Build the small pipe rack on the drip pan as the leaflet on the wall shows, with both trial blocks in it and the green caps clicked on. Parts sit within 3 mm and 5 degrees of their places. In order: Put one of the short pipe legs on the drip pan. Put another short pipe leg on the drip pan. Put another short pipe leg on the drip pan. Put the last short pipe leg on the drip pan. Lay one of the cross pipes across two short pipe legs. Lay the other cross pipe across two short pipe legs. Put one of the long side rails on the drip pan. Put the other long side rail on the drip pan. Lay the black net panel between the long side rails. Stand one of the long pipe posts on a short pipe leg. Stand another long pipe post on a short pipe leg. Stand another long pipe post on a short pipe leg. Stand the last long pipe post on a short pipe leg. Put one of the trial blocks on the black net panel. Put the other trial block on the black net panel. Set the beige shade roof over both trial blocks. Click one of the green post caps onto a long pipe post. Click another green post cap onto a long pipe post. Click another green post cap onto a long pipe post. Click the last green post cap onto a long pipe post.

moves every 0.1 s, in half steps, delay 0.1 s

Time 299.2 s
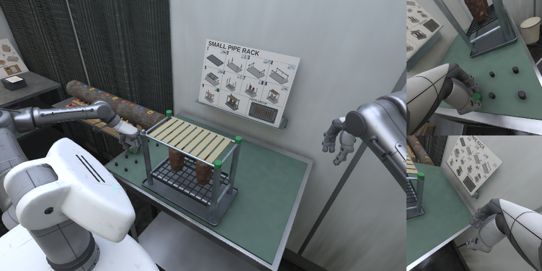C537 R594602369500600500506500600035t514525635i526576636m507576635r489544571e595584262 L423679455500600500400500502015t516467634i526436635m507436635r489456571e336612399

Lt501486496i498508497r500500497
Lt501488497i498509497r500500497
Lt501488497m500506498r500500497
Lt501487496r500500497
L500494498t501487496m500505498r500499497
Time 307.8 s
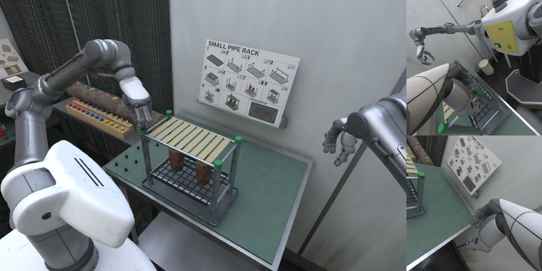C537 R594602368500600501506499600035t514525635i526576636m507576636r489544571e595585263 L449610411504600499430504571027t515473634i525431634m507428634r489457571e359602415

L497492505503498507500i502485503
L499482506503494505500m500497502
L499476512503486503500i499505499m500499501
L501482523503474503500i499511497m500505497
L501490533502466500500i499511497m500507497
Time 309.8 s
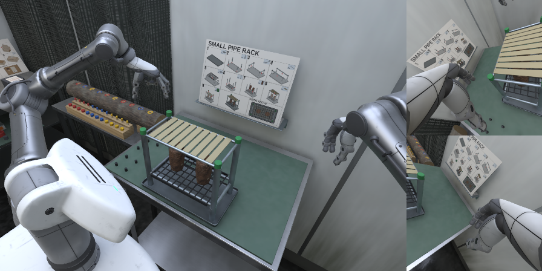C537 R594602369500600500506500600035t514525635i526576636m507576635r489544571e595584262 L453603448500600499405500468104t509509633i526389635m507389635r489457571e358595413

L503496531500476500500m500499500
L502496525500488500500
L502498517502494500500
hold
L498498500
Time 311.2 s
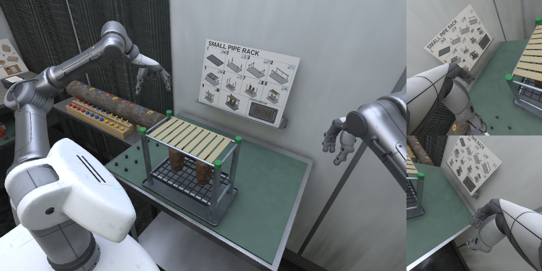C537 R594602369500600500506500600035t514525635i526576636m507576636r489544571e595584262 L454602457500600500413500451104t509510633i526388635m507387635r489457571e361595415

done
